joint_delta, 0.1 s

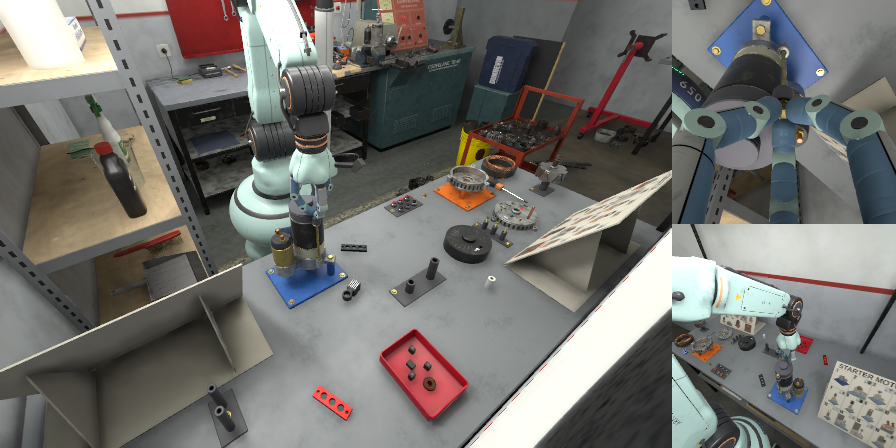R joints 10 -5 120 1 59 59, 338 -56 256, 0 0 -100, 36 -93 0, 4, tips 0 -11 147, 8 5 146, -9 5 145. Torso joints 308. Base. Camera 802 -302 658, -64 41 -65, 55 84 -1

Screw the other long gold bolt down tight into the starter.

R500503500500497613496t500515493i485491490m514492491 B500500500
